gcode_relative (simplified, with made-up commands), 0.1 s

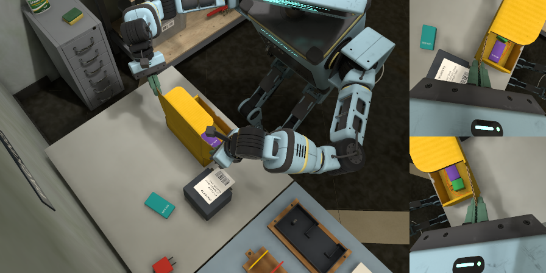R 599 -154 169, 12 51 -85, 97 -23 -1, 2. L 608 146 173, 10 -50 -86, -97 -22 1, 2. Base. Camera 931 468 1116, -31 -36 -88, -75 66 0

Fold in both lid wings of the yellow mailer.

T1 G91 G1 X-3.4 Y1.3 Z0.1 A0.0 B0.0 C-3.9 S0.2
T2 G91 G1 X-3.3 Y-0.9 Z0.0 A0.0 B0.0 C3.8 S0.0
